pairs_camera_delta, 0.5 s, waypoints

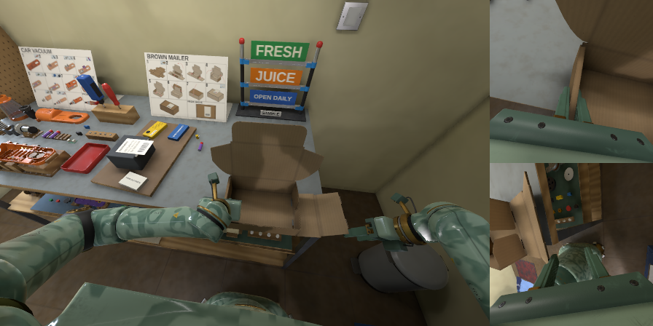R 328 216 509, -44 44 78, 89 32 32, 50. L -60 128 564, 7 4 100, 99 9 -7, 9. Base. Head 8 50. Camera 1336, 0 -64 -77

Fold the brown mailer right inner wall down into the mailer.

R: position x=-54 y=-68 z=-38 rotation rx=-0.1 ry=+0.7 rz=+1.6 grip=+1 | L: position x=+0 y=+4 z=+2 rotation rx=-0.8 ry=+0.7 rz=+1.0 grip=-9 | base forward=+0 left=+0 turn_left=+0.0
